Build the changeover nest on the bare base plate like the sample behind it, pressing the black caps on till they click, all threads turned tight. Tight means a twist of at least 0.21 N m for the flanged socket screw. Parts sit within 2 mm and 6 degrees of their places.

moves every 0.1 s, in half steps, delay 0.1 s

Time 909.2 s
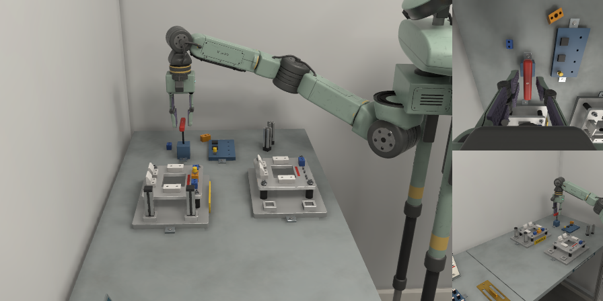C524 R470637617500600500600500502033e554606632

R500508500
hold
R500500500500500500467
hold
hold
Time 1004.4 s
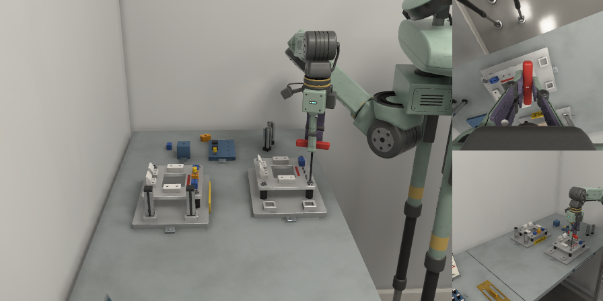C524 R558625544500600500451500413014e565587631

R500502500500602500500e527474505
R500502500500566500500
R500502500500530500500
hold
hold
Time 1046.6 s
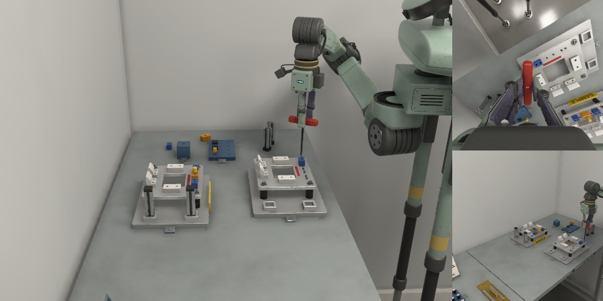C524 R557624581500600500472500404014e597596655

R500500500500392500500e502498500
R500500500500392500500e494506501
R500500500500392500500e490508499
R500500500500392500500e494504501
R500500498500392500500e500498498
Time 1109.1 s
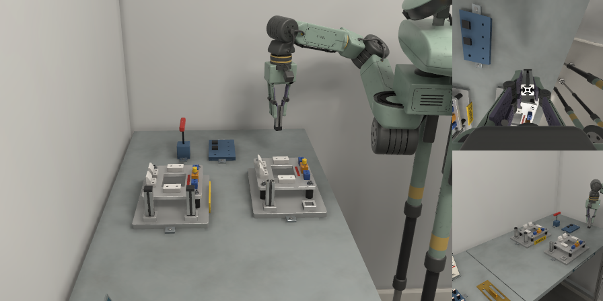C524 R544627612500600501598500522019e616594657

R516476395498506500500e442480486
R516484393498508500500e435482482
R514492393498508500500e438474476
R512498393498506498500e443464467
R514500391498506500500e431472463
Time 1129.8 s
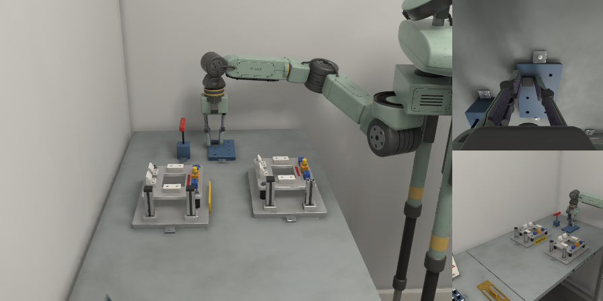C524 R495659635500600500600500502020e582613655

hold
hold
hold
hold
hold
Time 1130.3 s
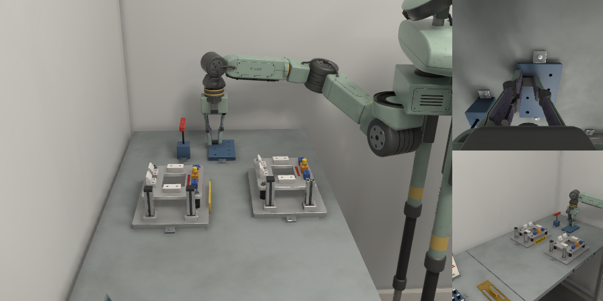C524 R495659635500600500600500502019e582613655

R500492500
R500486500
R500480500
R502478498
R512462480
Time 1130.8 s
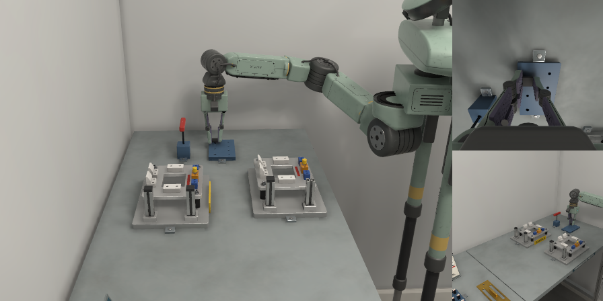C524 R495656635500600500600500502019e582611654

R523446459
R535436441
R543434430
R546442423
R549448415
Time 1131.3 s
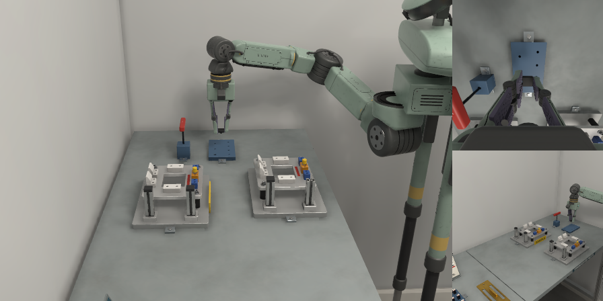C524 R502642622499600500600501502019e585602653

R553460410
R554468406
R554480406
R556490404
R556496404
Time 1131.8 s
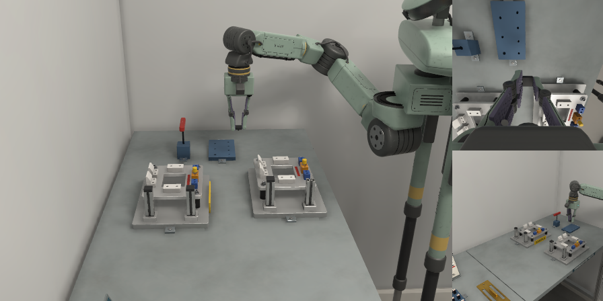C524 R516633599499600500600501502019e586595650

R556500404
R556500404
R556502404e465498482
R556500402e457500478
R555502400e446506473
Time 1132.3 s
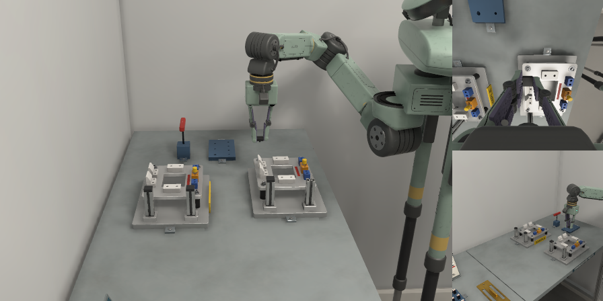C524 R530633574499600500600501502019e580592646

R556500402e443502465
R556500404e444494459
R556500406e437498450
R556500406e426508441
R556500404e424506431
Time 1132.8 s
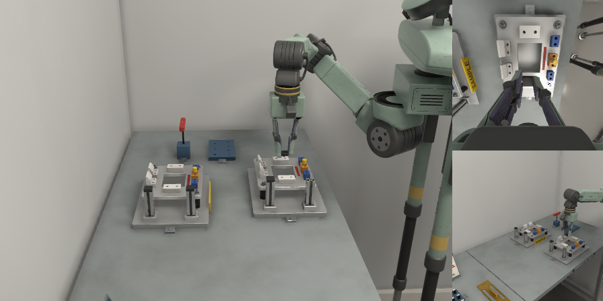C524 R545633550500600500600500502019e564591634

R554502406e431500424
R544512424e441508433
R529522448e460510455
R514518472e481506478
R507506489498500500500
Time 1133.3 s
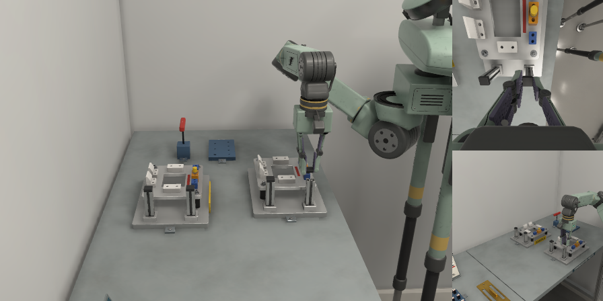C524 R556636531500600500600500502019e552592619

hold
hold
R498506500
R498510502
R498512502
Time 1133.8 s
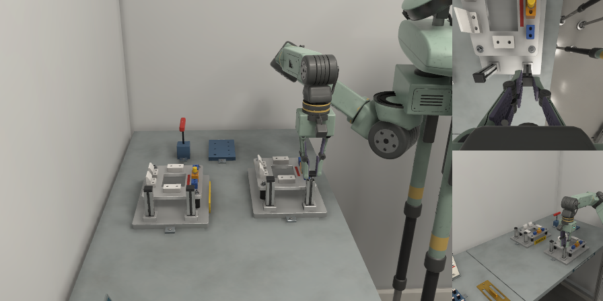C524 R556637530500600499600500502019e552592619

R498512500
R498512500
R500510500
R500506500
hold
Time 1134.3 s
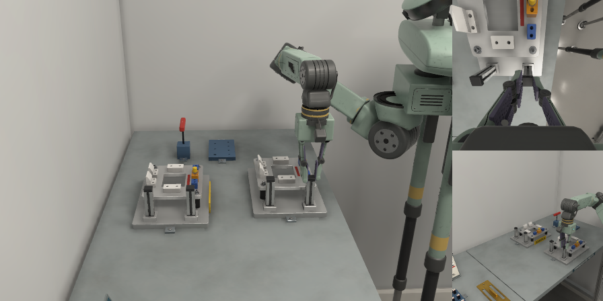C524 R556639530500600499600500502019e551593620

hold
R500510500
R500514500
R500518500
R500520502
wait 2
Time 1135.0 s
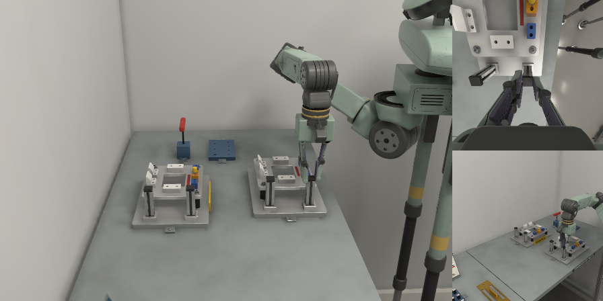C524 R556639530499600499600501502019e551593620

R498512502
R500504502
R500498500
R500496500
R500494500
hold
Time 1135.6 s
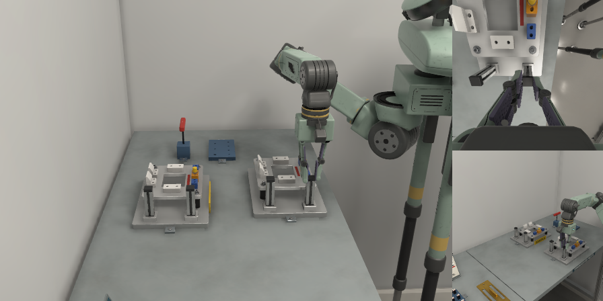C524 R556639530500600499600500502019e552593620

hold
hold
R500504500
R500508500
hold
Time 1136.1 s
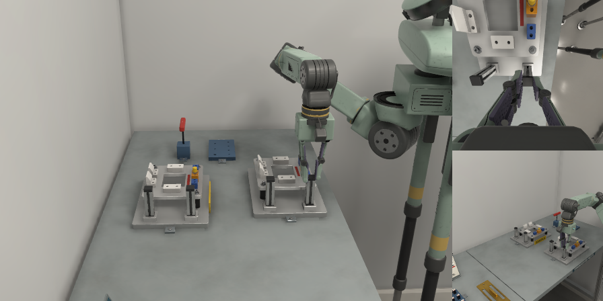C524 R556639530500600499600500502019e551593620

R500502500500500500510
hold
hold
hold
hold
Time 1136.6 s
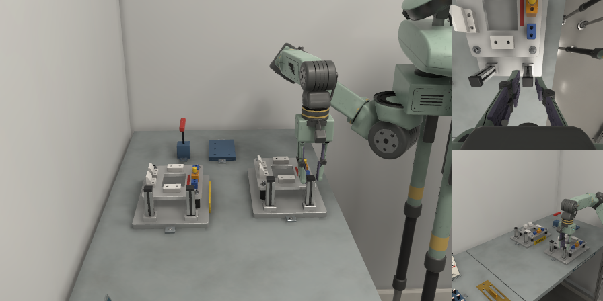C524 R556639530500600499600500502029e551593620

hold
R500482500500500500540
R500464502500500500540
R502448502500500500540
R504442503500500500536
R509434505
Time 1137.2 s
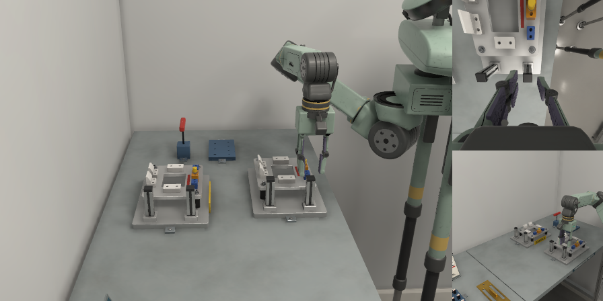C524 R556632530500600499600500502045e553590619

R509430507
R509436507
R507450505
R504474501
hold
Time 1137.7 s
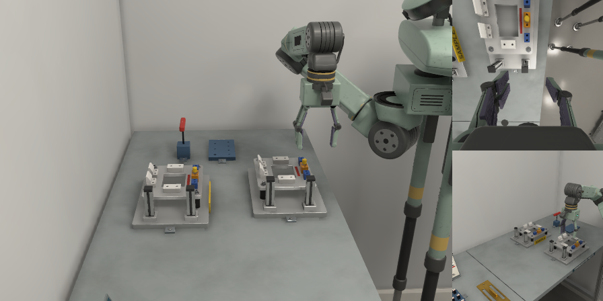C524 R558616532500600499600500502069e556585618

R500500500
hold
hold
hold
hold
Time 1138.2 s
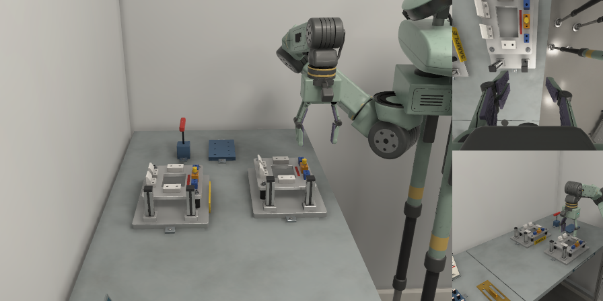C524 R558616532500600499600500502069e556585618

hold
hold
hold
hold
hold
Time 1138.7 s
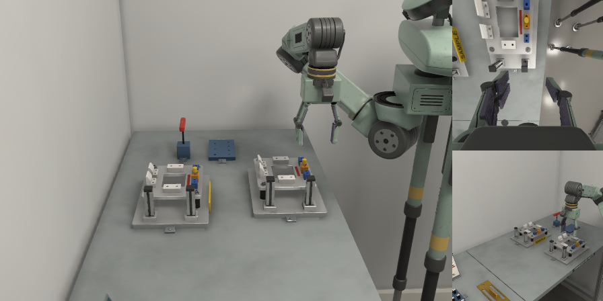C524 R558616532500600499600500502069e556585618

done
